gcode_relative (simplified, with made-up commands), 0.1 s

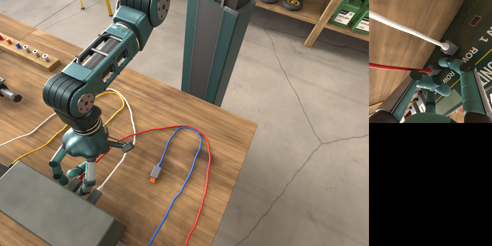R 616 156 923, 62 18 -76, 74 20 65, 40, tips 0 29 106, 24 14 152, -24 14 152. Base. Camera 582 430 1455, -43 -32 -84, -67 74 6

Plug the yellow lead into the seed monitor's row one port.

G91 G1 X-8.6 Y-3.9 Z10.9 A0.0 B0.0 C0.0 S39.7
